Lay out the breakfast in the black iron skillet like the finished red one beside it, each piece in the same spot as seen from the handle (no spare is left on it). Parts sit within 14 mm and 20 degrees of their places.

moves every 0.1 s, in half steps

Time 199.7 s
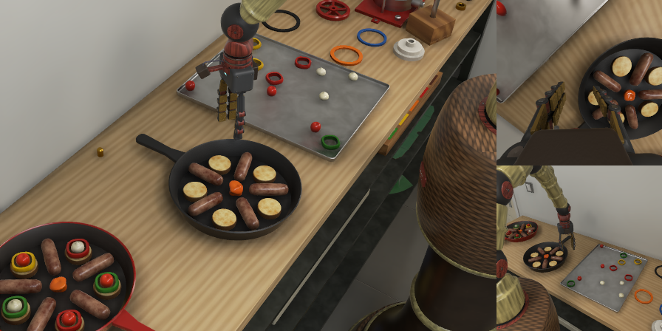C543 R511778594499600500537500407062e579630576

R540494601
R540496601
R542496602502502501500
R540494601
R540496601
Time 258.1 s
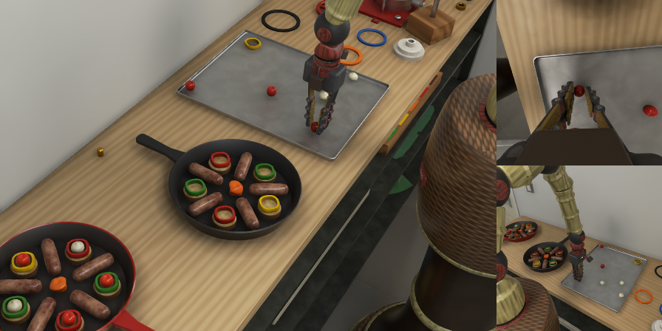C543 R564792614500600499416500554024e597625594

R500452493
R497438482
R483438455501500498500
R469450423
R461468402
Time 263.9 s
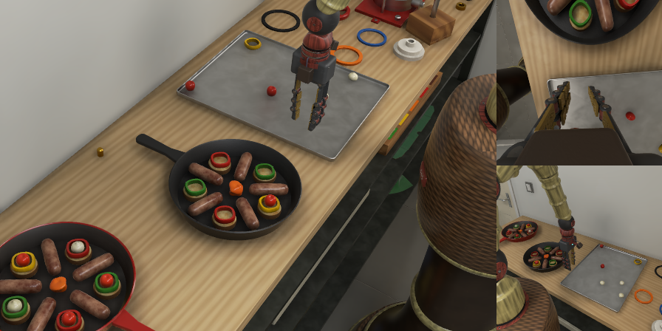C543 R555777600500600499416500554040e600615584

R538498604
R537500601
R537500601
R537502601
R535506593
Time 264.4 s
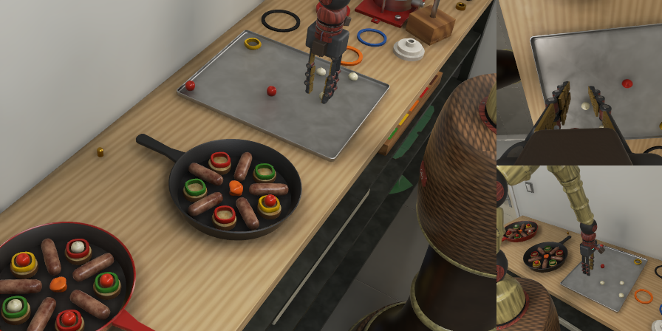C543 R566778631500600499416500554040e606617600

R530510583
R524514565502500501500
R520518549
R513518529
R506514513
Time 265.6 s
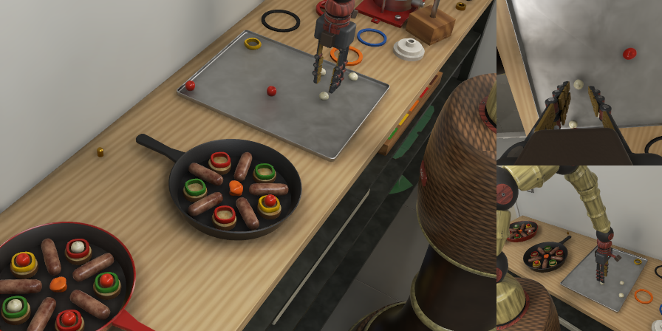C543 R572784648500600500416500554040e609624611

R500496496
hold
hold
hold
R504504498
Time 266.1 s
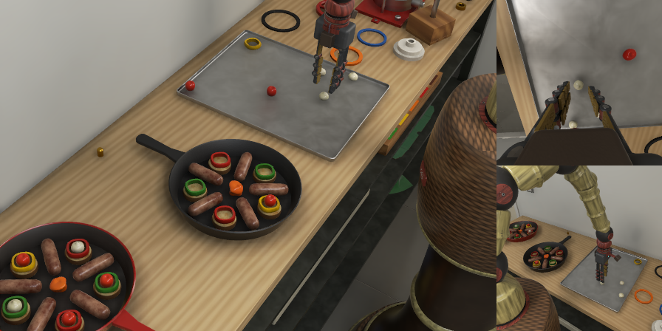C543 R572784648500600500416500554040e609624611

R505514496
R503528495
R502532497
R502528497
R504516498500500500482
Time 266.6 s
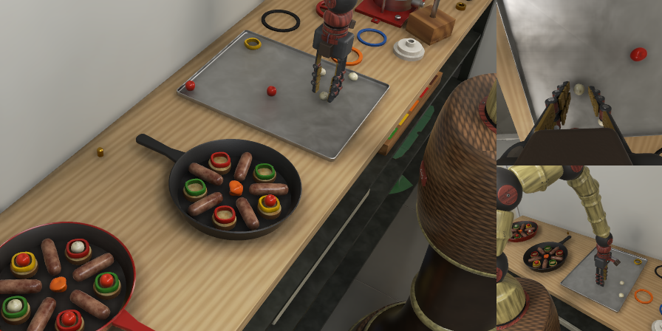C543 R572792647500600500416500554040e606629613

R504506498
hold
hold
hold
hold
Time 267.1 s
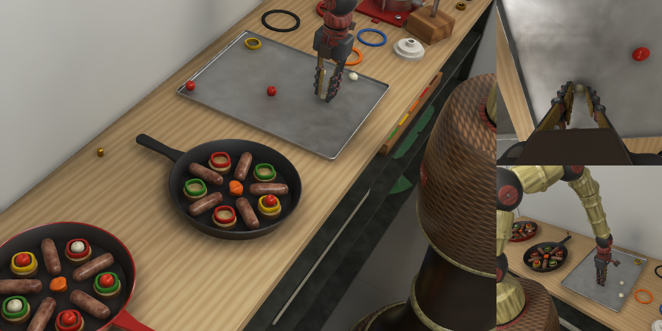C543 R572792647500600500416500554025e606630614

hold
hold
R502498497500500500496
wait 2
R501486498
R502474497
R499452495
R496438484
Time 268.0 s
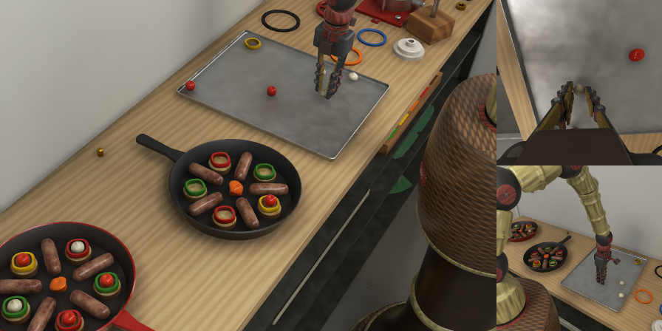C543 R572789647500600500416500554025e607626612

R479436457
R465448426
R456466406
R453480400
R451490399
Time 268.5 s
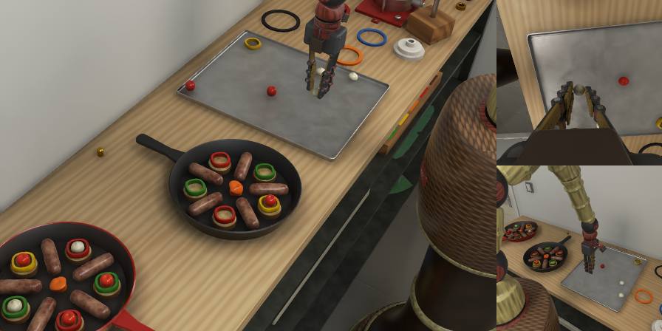C543 R562776628500600500416500554025e605617597

R453494400
R453496400
R451496399
R452498397500500500500
R452498397
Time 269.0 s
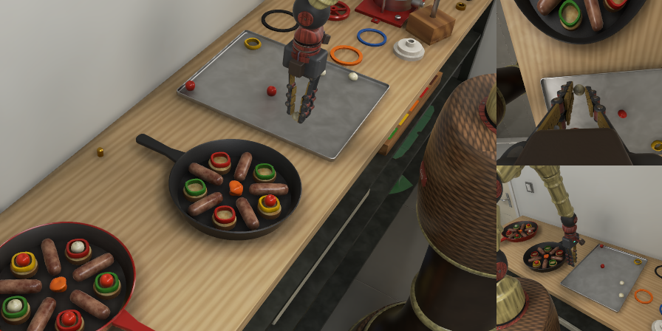C543 R549776601501600501416500554025e597616581

R449500398
R450500400
R456502406
R461504414
R467508429
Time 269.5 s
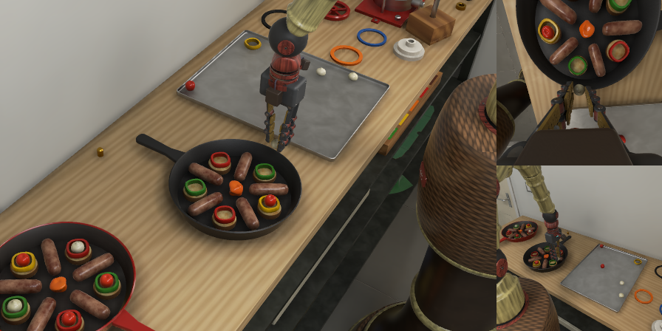C543 R535777575501600501416500554025e590618566

R473512447
R483512466
R493510484
R498504496
hold
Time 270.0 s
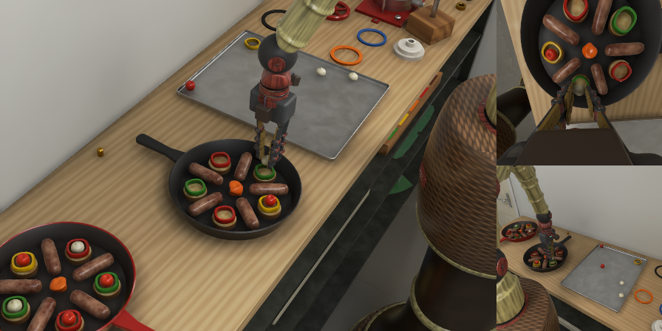C543 R531780567501600500416500554025e586622562

hold
hold
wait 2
R502498504
hold
hold
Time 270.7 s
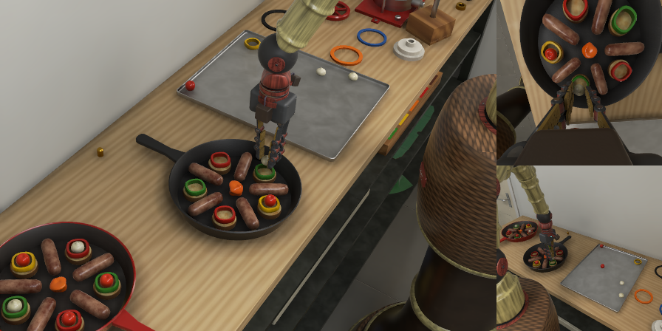C543 R531780567500600500416500554025e586622562

hold
R501504503
R501512503
R501524503
R501528503
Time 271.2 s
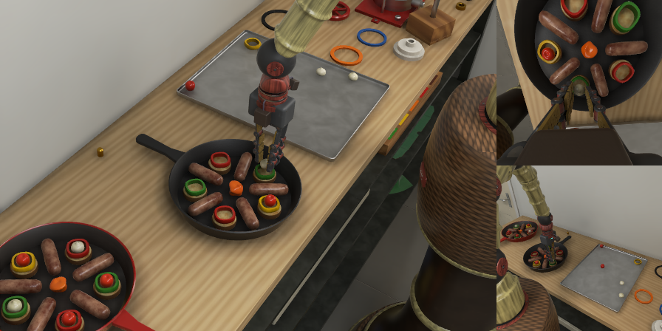C543 R531784567501600500416500554025e584624562

R503524502
R503514502499500502510
R502504501499500502508
hold
hold
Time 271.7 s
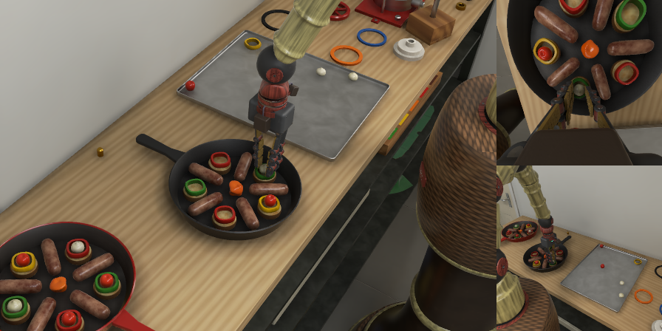C543 R531787568500600500416500554027e583627563

hold
hold
R503494502
R503486502
R502476504500500500507
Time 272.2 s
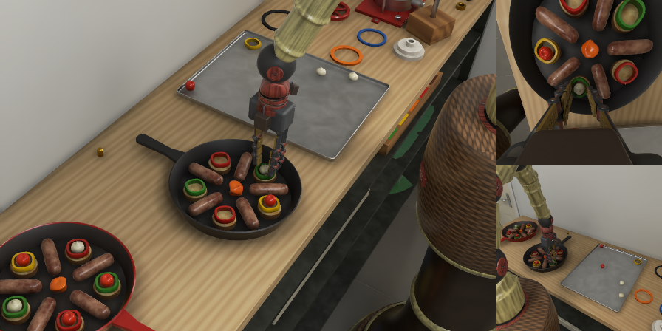C543 R531786568500600500416500554033e583626563

R503464518
R504456537
R506464569
R507476597
R508488612
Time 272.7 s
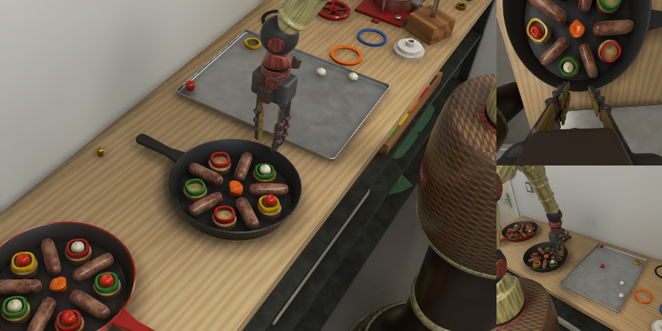C543 R532778584500600499416500554040e588621570

R507492614
R508496612
R508496612
R509496610
R508498612
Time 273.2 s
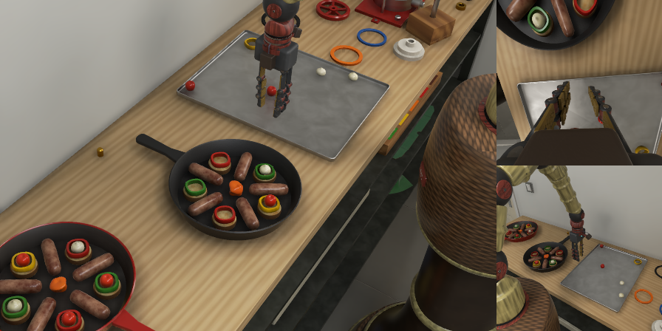C543 R534778615500600499416501554040e590623587

R508500612
R507502609
R506504604
R506508592
R506516571
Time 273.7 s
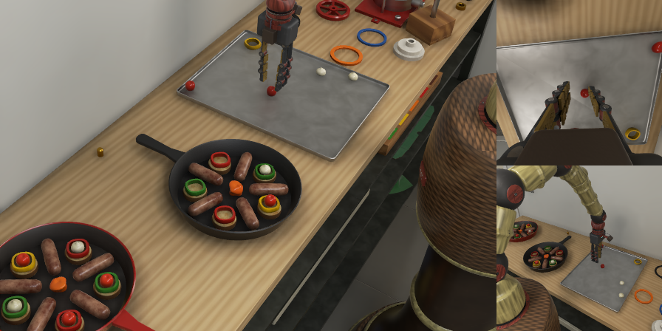C543 R536779640500600499416501554040e592630603

R505518554
R505518531
R503514514
hold
R501500498
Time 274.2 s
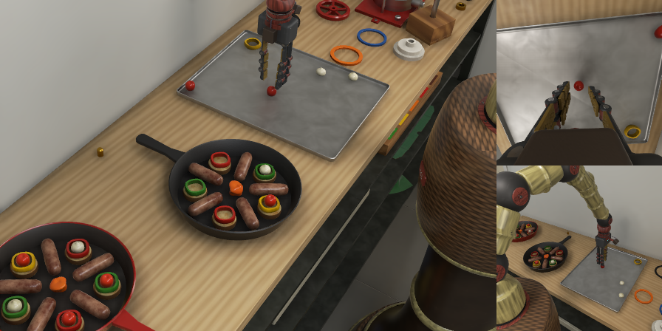C543 R536784649501600500416501554040e591635608

hold
hold
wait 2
R502494497
R503494495
hold
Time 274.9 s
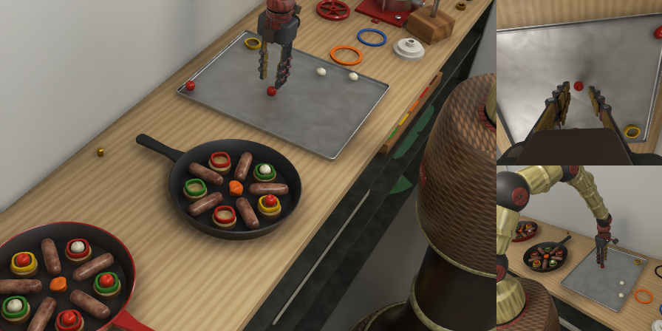C543 R536784649500600500416500554040e591635608

hold
hold
R504504498
R507514497
R507528497
R504532498
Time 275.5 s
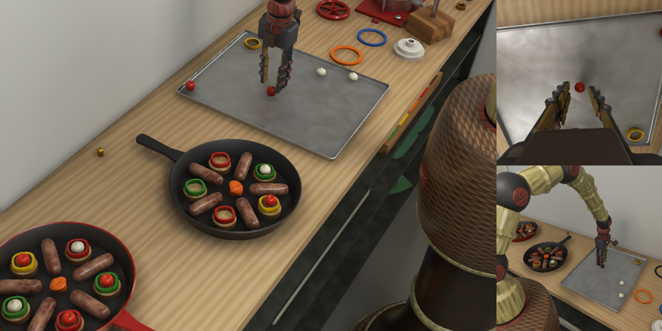C543 R537788648500600500416500554040e590637609

R504526498
R501514498501500503480
R501504498
R504500498500500500500
hold
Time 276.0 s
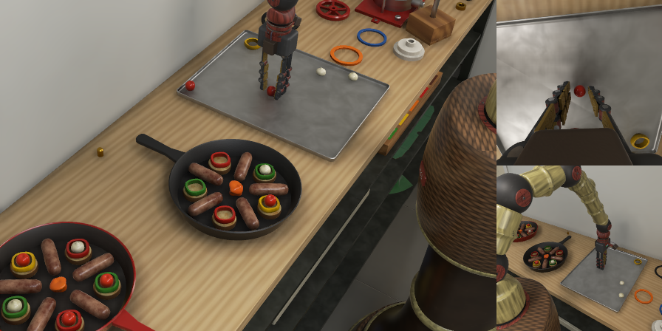C543 R537792648500600500416500554036e589640610

R501498498
hold
hold
hold
hold
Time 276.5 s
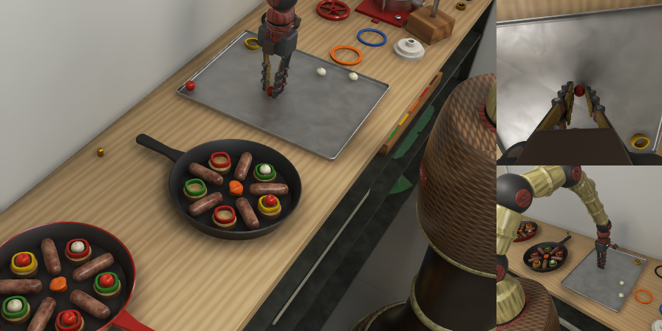C543 R537792648500600500416500554024e589641610

R502488497
R502476497
R500454496
R497440489
R485438463
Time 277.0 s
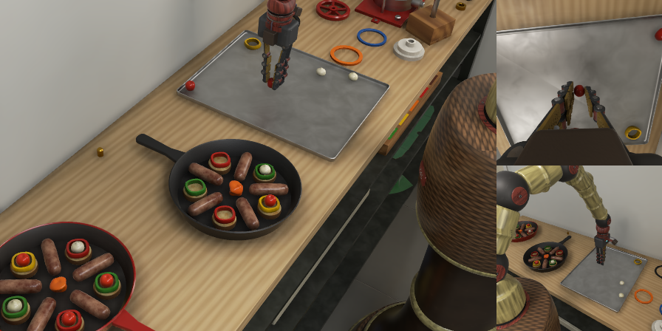C543 R536783647500600500416500554024e591634607

R474448434
R463462413
R459476404
R458486403
R458492403
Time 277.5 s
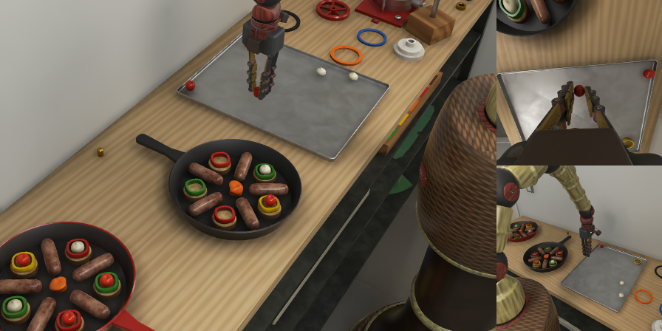C543 R525776623500600501416500554024e588628594

R459494404
R461496402
R459496401
R459496401
R459496401
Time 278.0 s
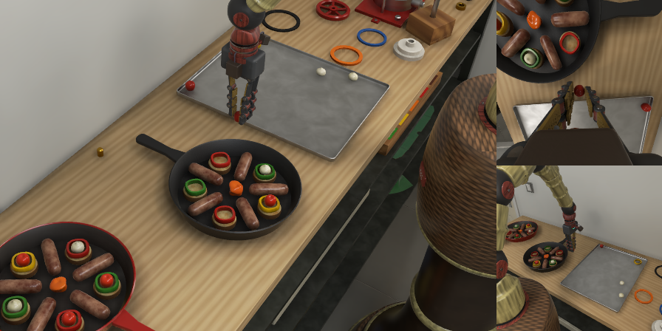C543 R513776597500600500416500554024e581628579

R459498401
R458498403
R459498404
R457496404
R460500407
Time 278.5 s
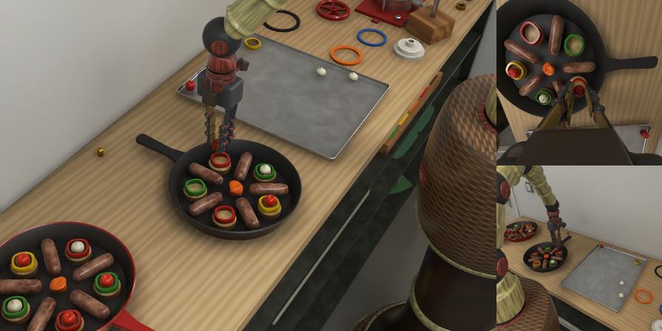C543 R502776573500600500416500554024e575631565

R463502413
R469506423
R474506438
R481508454
R489508472
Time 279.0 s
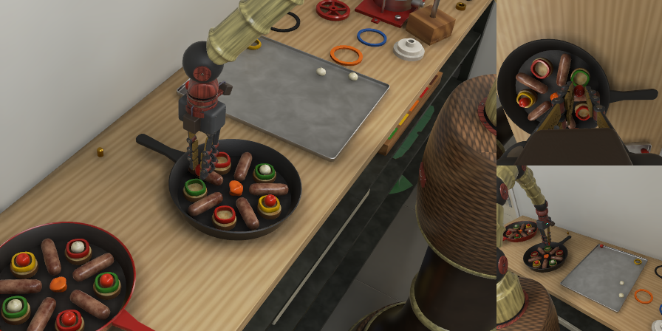C543 R493779553500600500416500554024e571637554

R494508487
R500504496500500500500
hold
hold
hold
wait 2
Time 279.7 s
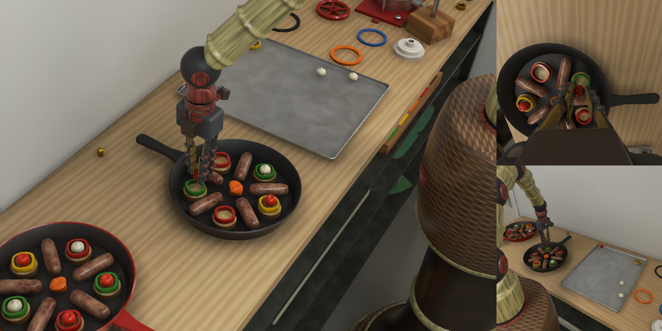C543 R492780552500600500416500554024e570639553

R501496505
hold
hold
hold
R499504502
R496512500
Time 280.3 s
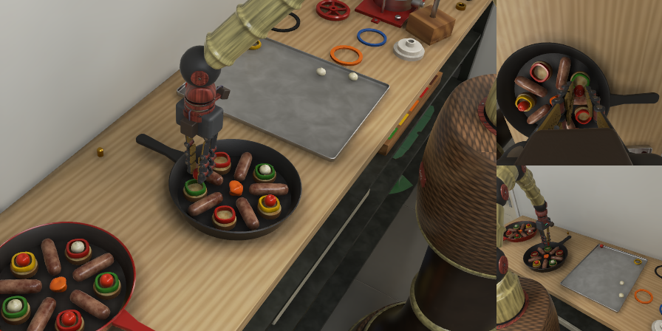C543 R492780552500600500416500554024e569639553

R496522500
R496526500
R502524501
R502514501501500503510
R503504502501500503509
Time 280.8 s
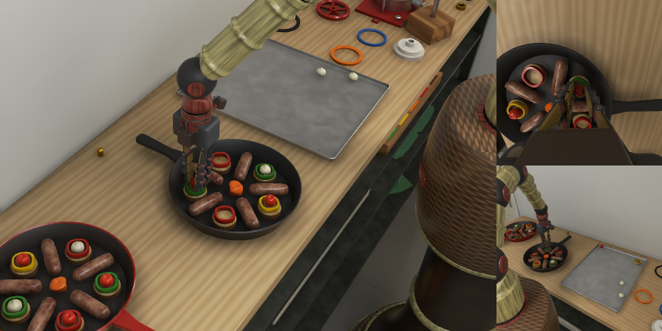C543 R491787552500600500416500554024e567644553

hold
hold
hold
hold
hold
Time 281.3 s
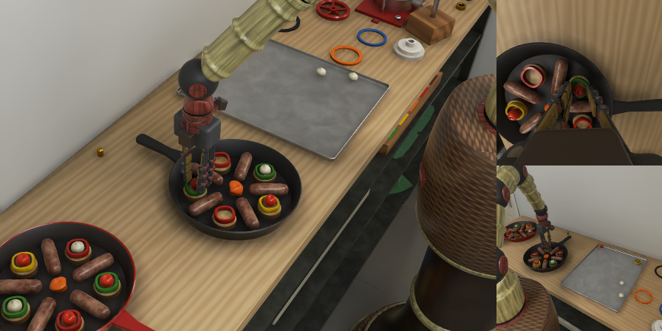C543 R491787552500600501416499554033e567644553

R502488501
R502476504498500499507
R500462516
R498458534500500500500
R495462562
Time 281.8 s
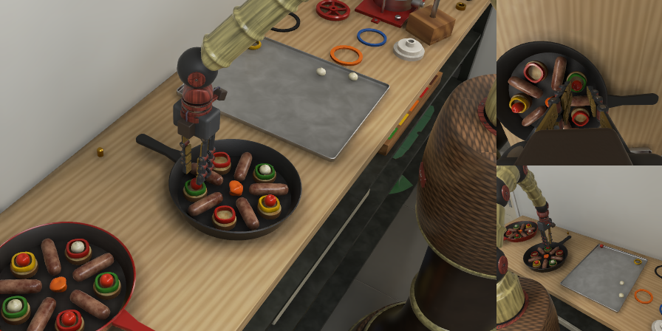C543 R490781555500600500416500554033e569640555

R495476587
R493486603
R490490606
R490494606
R490494606
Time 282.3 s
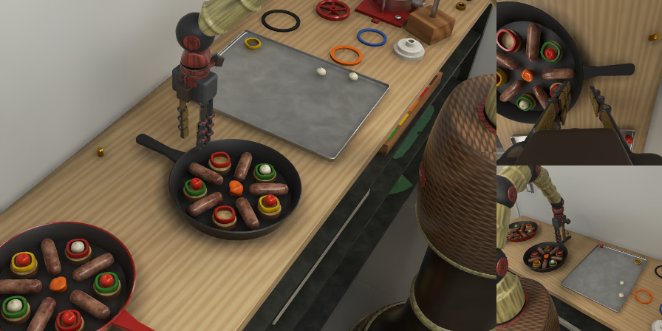C543 R488778578500600500416500554040e569641569

R493496605
R493496605
R490496606
R492498604
R492498604
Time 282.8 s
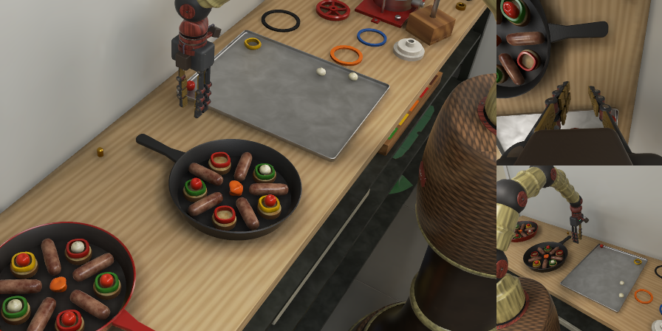C543 R485778610500600500416500554040e568648584

R490496603
R490498603
R491502602
R493506594
R494510580
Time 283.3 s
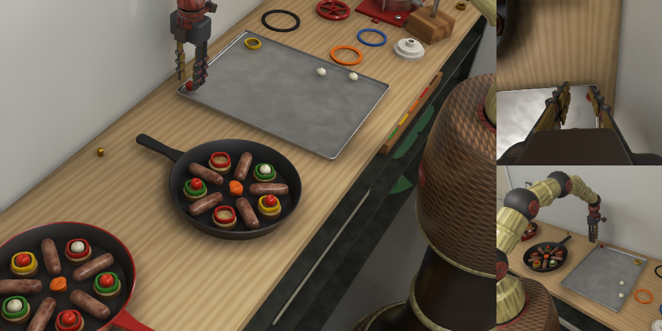C543 R483778635501600500416501554040e567660599

R495514562
R497516547
R500514528501500503500
R503512511
R502504501
